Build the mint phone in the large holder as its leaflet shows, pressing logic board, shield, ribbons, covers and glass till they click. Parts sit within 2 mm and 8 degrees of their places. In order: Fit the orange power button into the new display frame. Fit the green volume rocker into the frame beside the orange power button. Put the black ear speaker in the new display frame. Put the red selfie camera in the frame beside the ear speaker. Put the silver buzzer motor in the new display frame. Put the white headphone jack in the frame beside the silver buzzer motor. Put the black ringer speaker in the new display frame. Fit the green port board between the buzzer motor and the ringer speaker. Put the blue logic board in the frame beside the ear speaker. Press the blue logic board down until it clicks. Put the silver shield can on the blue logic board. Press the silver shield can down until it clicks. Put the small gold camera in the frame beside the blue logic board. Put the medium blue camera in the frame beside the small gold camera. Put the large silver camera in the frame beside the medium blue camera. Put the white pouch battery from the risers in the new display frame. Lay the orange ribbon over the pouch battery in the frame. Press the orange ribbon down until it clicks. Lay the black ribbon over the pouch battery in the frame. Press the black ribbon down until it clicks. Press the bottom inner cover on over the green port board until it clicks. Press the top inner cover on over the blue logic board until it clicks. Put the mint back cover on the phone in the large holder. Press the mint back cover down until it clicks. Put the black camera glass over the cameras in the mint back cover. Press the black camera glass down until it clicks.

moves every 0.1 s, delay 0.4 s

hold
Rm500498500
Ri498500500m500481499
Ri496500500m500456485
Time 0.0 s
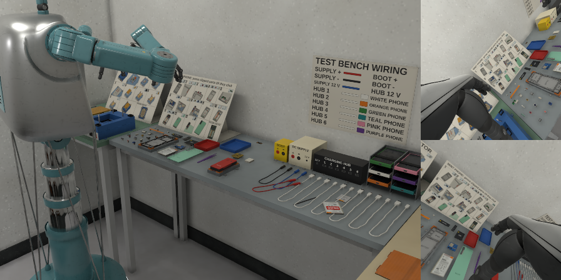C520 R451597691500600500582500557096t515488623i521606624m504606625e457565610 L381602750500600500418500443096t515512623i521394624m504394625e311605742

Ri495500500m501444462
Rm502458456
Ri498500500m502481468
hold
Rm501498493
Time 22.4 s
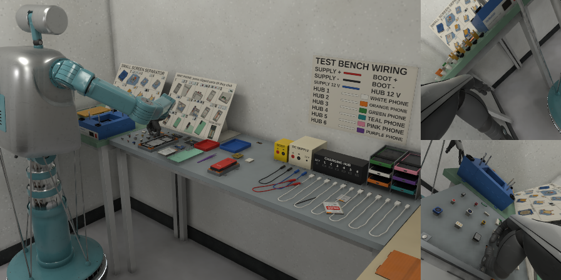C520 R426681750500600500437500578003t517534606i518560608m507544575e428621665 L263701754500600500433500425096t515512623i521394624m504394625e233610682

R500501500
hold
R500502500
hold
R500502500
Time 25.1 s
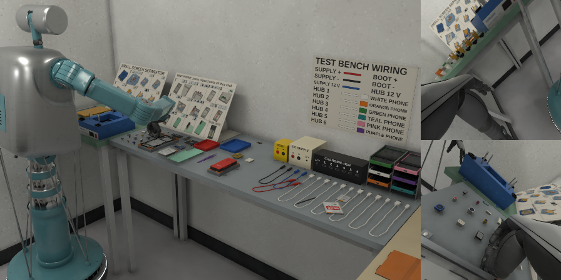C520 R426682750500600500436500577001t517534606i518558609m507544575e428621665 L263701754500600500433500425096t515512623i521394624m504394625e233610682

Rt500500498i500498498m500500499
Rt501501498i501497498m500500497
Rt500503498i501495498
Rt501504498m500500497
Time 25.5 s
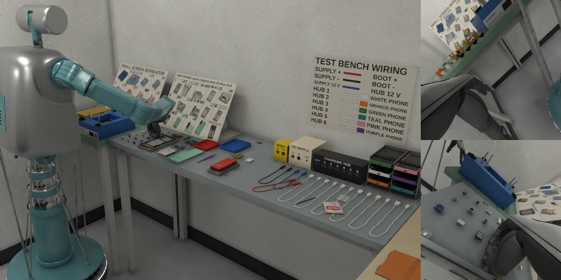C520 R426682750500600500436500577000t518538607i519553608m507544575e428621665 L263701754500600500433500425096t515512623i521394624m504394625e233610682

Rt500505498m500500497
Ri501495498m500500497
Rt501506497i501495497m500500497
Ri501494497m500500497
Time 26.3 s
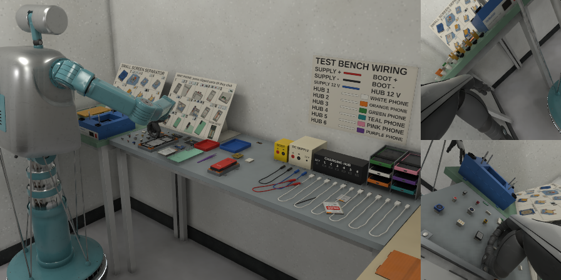C520 R426682750500600500436500577000t518537606i520552607m507544569e428621665 L263701754500600500433500425096t515512623i521394624m504394625e233610682

R500484500
R500483500
R501488500m500501499
hold
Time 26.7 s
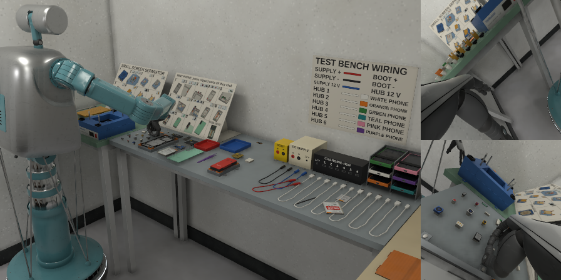C520 R426680750500600500436500577000t518537606i520552608m507544565e428620665 L263701754500600500433500425096t515512623i521394624m504394625e233610682

hold
hold
R502497494
R505493486500499500500
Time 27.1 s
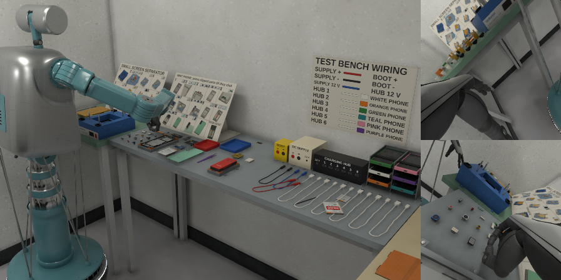C520 R426673750500600500437500577000t518537606i520552608m507544563e429618664 L263701754500600500433500425096t515512623i521394624m504394625e233610682

R509494474500498500500
R512497464500497500500
R513498462
R513500465500498500500
R513500467500497500500
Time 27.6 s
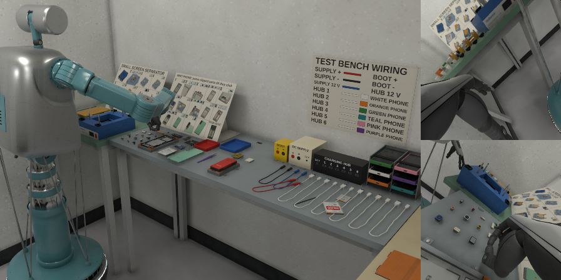C520 R427672747500600500436500577000t518537606i520552608m507545563e430617661 L263701754500600500433500425096t515512623i521394624m504394625e233610682

R512501467499497501500
R512504466499497501500
R512508468500498500500
R507511479500498500500
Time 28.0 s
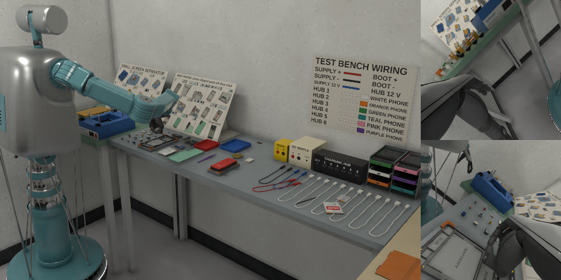C520 R432671732500600501434500575000t518537606i520552608m507545563e431614648 L263701754500600500433500425096t515512623i521394624m504394625e233610682

R502511491
R500508499
hold
hold
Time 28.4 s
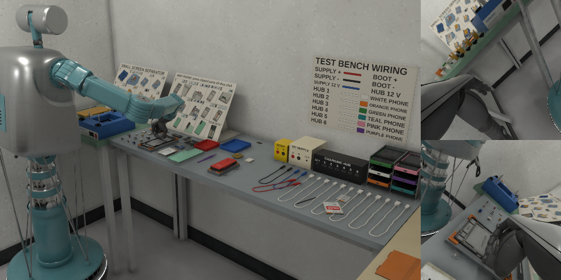C520 R438672718500600501431499572000t518537606i520552608m507545563e430611639 L263701754500600500433500425096t515512623i521394624m504394625e233610682

hold
hold
hold
hold
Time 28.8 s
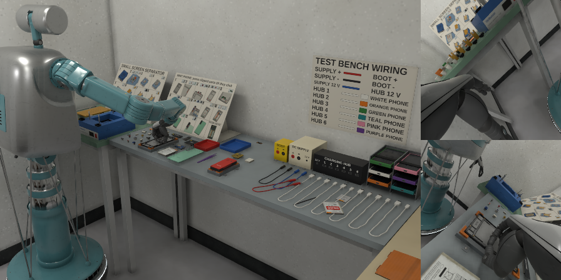C520 R438676716500600500430499571000t518537606i520552608m507545563e429612638 L263701754500600500433500425096t515512623i521394624m504394625e233610682

R501500500
R501501500e501497500
R501503500
R501504500
R500504501
R501503501
R499502499t501506497
R498502498
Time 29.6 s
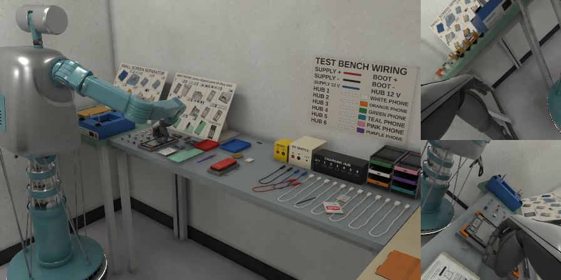C520 R438676716500600500430500571000t518537606i520552608m507545563e429611638 L263701754500600500433500425096t515512623i521394624m504394625e233610682

R499502499
R501502501
R500502500
R499501499
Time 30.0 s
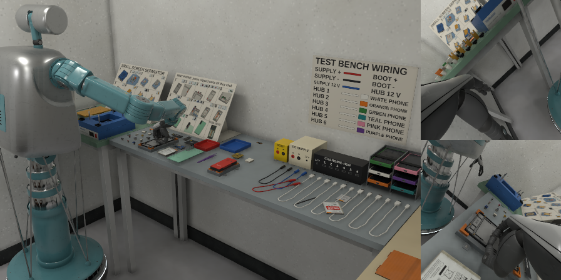C520 R439677716500600500430499571000t518537606i520552608m507545563e429612639 L263701754500600500433500425096t515512623i521394624m504394625e233610682

R499500500
R501500502
R500500501
R499500499
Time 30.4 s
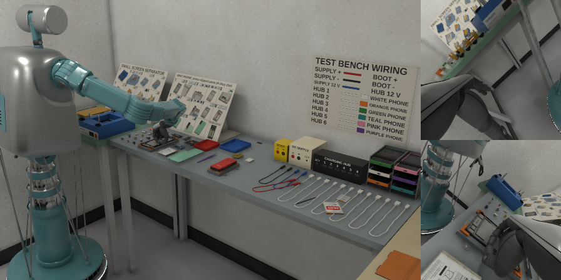C520 R438677716499600500430499571000t518537606i520552608m507545563e429612639 L263701754500600500433500425096t515512623i521394624m504394625e233610682

hold
R500501500
hold
hold
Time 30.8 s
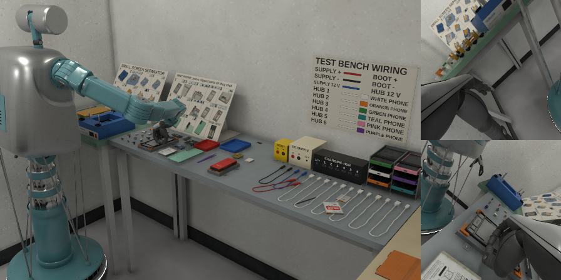C520 R438677716500600500430500571000t518537606i520552608m507545563e429612639 L263701754500600500433500425096t515512623i521394624m504394625e233610682

hold
Rt501503498i500497498
Rt501500500i500499500
Rt500499500i500501500
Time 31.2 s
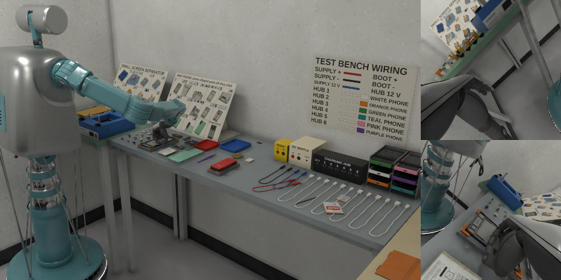C520 R438678716500600500430499571000t518537606i520552608m507545563e429612639 L263701754500600500433500425096t515512623i521394624m504394625e233610682

Rt500498500i500502500
Ri500503500
Rt500499500
Rt500501500i500504500m500499503
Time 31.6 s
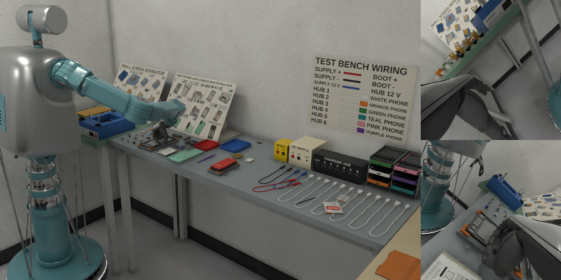C520 R438678716500600500430500571000t518536606i520551608m507545563e429612639 L263701754500600500433500425096t515512623i521394624m504394625e233610682

Rt500502500i499503500m500499507
Rm500498507
Rm499499507
Rm499500505
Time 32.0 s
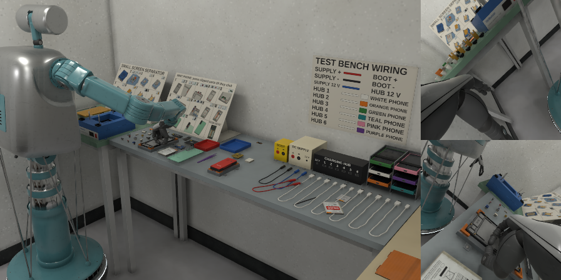C520 R438678716500600500430500571000t518535606i520554608m507545563e429612639 L263701754500600500433500425096t515512623i521394624m504394625e233610682

R500498500m500500502
R500494500t499500500m500501501
R500489500
R500485500m500501501
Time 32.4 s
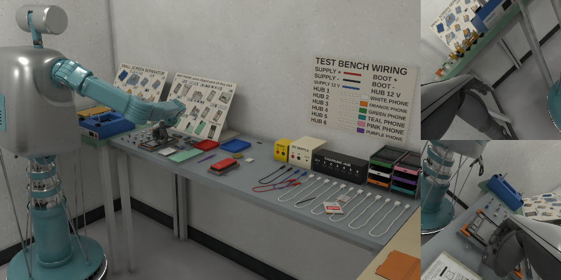C520 R438678716500600500430500571000t518537606i519557608m506543571e429612639 L263701754500600500433500425096t515512623i521394624m504394625e233610682

R501485500m500500501
R501489500
R500493500
hold
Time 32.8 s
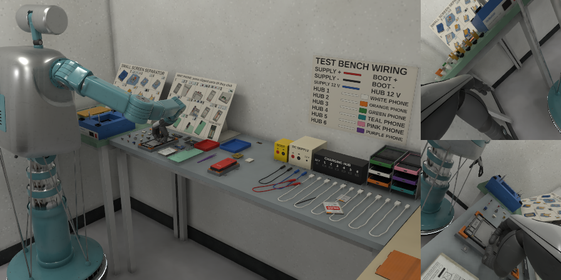C520 R438674716500600500430500571000t517537606i519557608m506543573e429611638 L263701754500600500433500425096t515512623i521394624m504394625e233610682

hold
hold
hold
Re495511500
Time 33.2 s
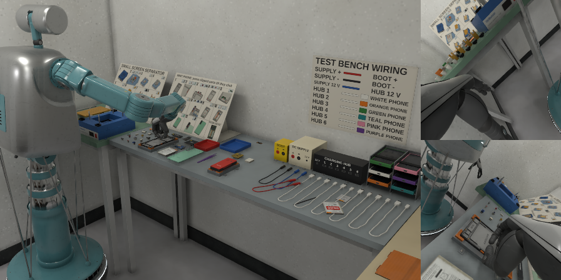C520 R438670716500600500430500571000t517537606i519557608m506543574e430609637 L263701754500600500433500425096t515512623i521394624m504394625e233610682

Re491521501
R499501500e489525502
Re488526504
Re486527507
Re485528510
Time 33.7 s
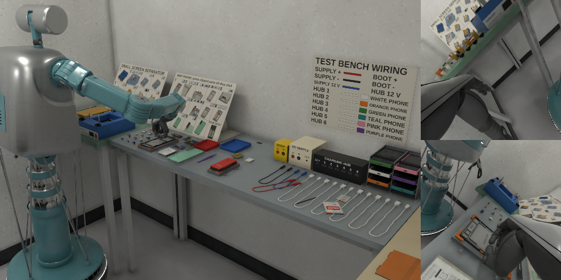C520 R438670716499600500430499571000t517537606i519557608m506543574e429611637 L263701754500600500433500425096t515512623i521394624m504394625e233610682

Re484528512
Re483528515
Re482527519
R500500500e481526522
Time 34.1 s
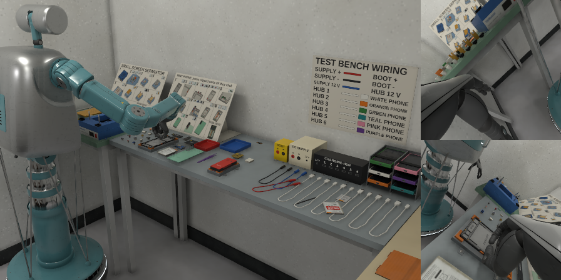C520 R438670716499600501430499571000t517537606i519557608m506543574e424622639 L263701754500600500433500425096t515512623i521394624m504394625e233610682

Re481524525
Re481521527
Re481518529
Re482514530
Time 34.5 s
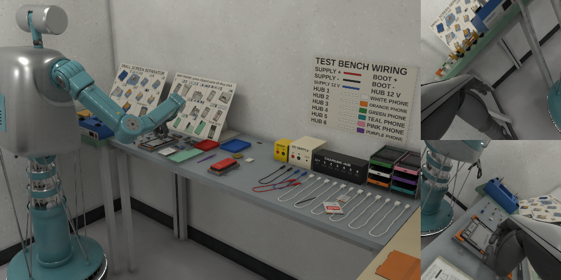C520 R438670716499600501430499571000t517537606i519557608m506543574e417634645 L263701754500600500433500425096t515512623i521394624m504394625e233610682

hold
Re496503509
hold
hold
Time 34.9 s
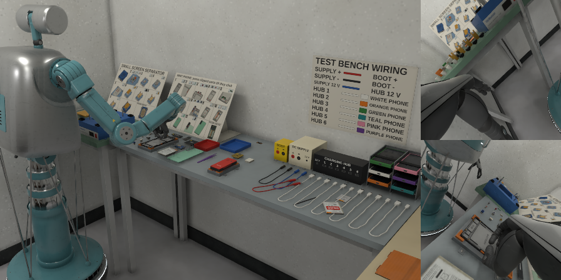C520 R438670716499600501430499571000t517537606i519557608m506543574e408643656 L263701754500600500433500425096t515512623i521394624m504394625e233610682

hold
R495500506500499500500t500499500i499502500e501499497
R488500512500498500500e502498496
R480500521501496501500i500501500e504497495
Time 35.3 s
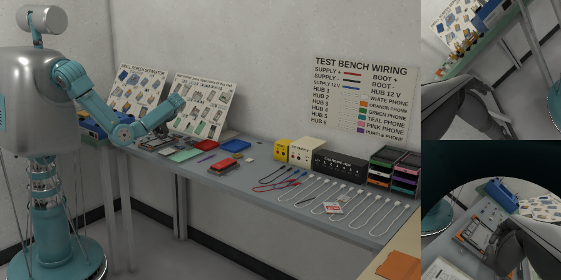C520 R438670716499600500430499571000t517537606i519557608m506543574e405645662 L263701754500600500433500425096t515512623i521394624m504394625e233610682

R472499529502495501500e506496496
R465500536502494501500e509494500
R460500541502493502500e507494509
R457500543502492503500e499499522
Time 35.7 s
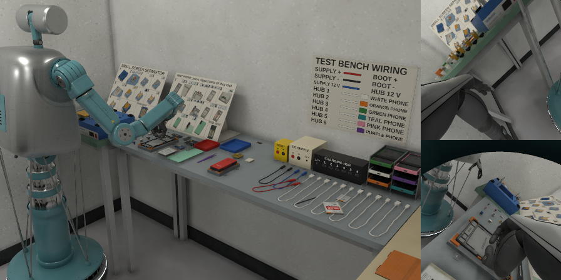C520 R435670719499600500428499570000t517536606i518559608m506543574e406645661 L263701754500600500433500425096t515512623i521394624m504394625e233610682

R456500544502492503500
R457500544502493502500
R459500543502493502500
R464504537502493502500
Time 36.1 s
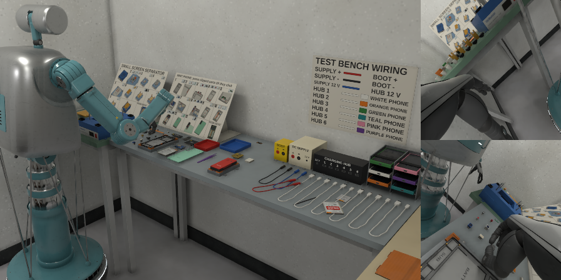C520 R420670735497600502422497563000t517536606i519558608m506543574e409643662 L263701754500600500433500425096t515512623i521394624m504394625e233610682

R472508529502495502500
R483510518501497501500
R492510508
R497506502
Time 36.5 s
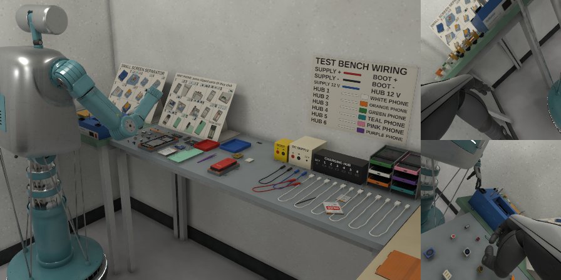C520 R402671753494600504416493553000t517536606i519558608m506543574e405643676 L263701754500600500433500425096t515512623i521394624m504394625e233610682

hold
hold
hold
hold
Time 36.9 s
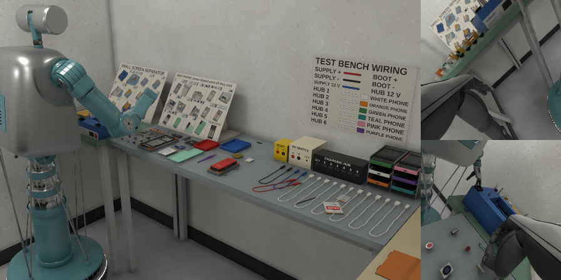C520 R395675760492600504414491550000t517536606i519558608m506543574e401643684 L263701754500600500433500425096t515512623i521394624m504394625e233610682

hold
R500501500
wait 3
R495507499500501500500
R491514499
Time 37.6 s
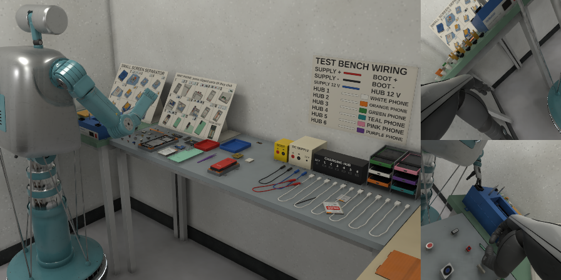C520 R395675760492600504414491550000t517536606i519558608m506543574e401644683 L263701754500600500433500425096t515512623i521394624m504394625e233610682

R493515499500501500500
R497512499
R499508500
hold
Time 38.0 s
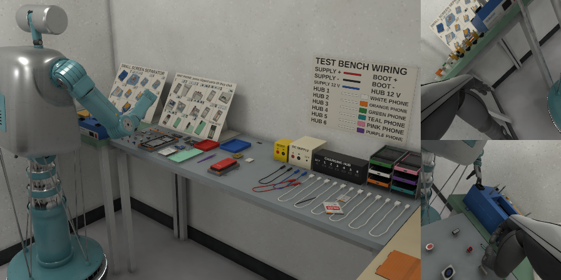C520 R394677759492600504414491551000t517536606i519558608m506543574e400644683 L263701754500600500433500425096t515512623i521394624m504394625e233610682

R500501500
hold
hold
hold
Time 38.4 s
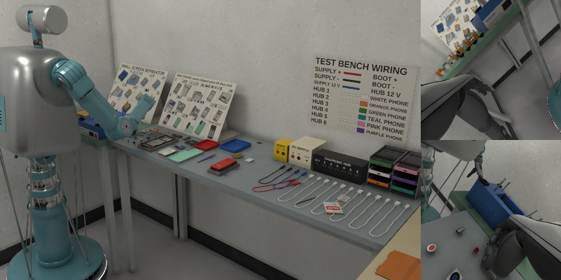C520 R392681759492600504415491551000t517536606i519558608m506543574e398646681 L263701754500600500433500425096t515512623i521394624m504394625e233610682

hold
R501501500
hold
R500502500
hold
R500502500
R500502500
R500503500t501499500
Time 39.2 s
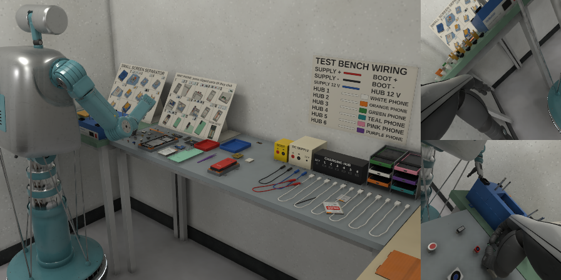C520 R393682759492600504415491551000t517536606i519558608m506543574e398646681 L263701754500600500433500425096t515512623i521394624m504394625e233610682

R500500500
hold
Rt500498501
Rt500499501
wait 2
R500500500
R500499500t499499501e504498498
Re505498497
hold
Rt500501500
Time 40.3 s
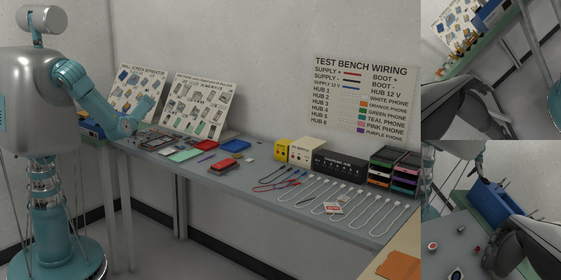C520 R392682759492600504415491551000t518535606i519558608m506543574e398646681 L263701754500600500433500425096t515512623i521394624m504394625e233610682

hold
Rt500503499i500497500
Rt500504499i500495500
Rt500504500
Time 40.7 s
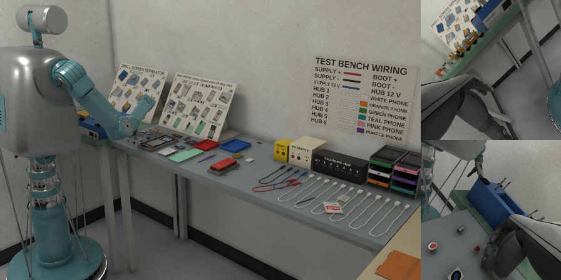C520 R393682759493600504415491551001t517535607i519558608m506543574e400645681 L263701754500600500433500425096t515512623i521394624m504394625e233610682

Ri500495500
Rt500503500i500496500
Rt500499499i500499499
R500501500t501502497i501497497m500500499
Rt501504496i501495496m500500497
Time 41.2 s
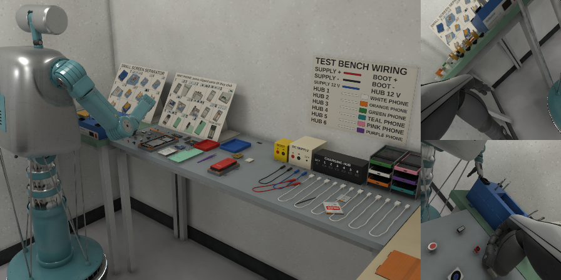C520 R393682759492600504415491551000t517539606i519554608m506543574e400645681 L263701754500600500433500425096t515512623i521394624m504394625e233610682

Rt501505497
Rt501506497m500500497
Rm500500497
Rm500500497
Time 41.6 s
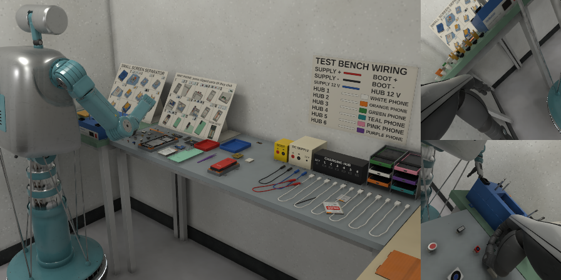C520 R393682759492600504415491551000t518538606i519553608m506543573e400645681 L263701754500600500433500425096t515512623i521394624m504394625e233610682

Rm500500497
hold
R500497500i501495497m500500497
R500493500
R500488500
R500485500m500501498
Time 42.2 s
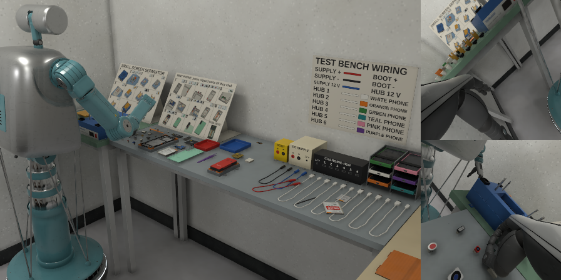C520 R392682759492600504415491551000t518538606i519553608m506543568e400645681 L263701754500600500433500425096t515512623i521394624m504394625e233610682

R500484500
R500484500
R500489500
hold
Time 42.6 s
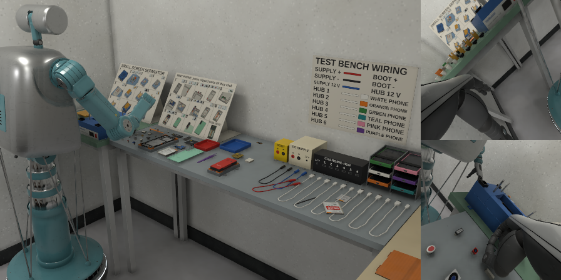C520 R392679759493600504415491551000t518538606i519553607m507543565e400645681 L263701754500600500433500425096t515512623i521394624m504394625e233610682

hold
hold
R505497496500501500500
R512493491500502500500
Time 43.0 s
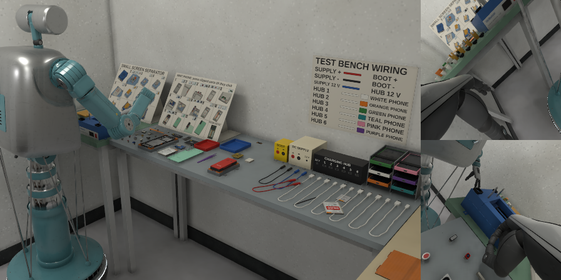C520 R392673759493600504415491551000t518538606i519553607m507545564e402644682 L263701754500600500433500425096t515512623i521394624m504394625e233610682

R522494483500503500500
R531497475500504500500
R541499467500505500500
R548499461500506500500
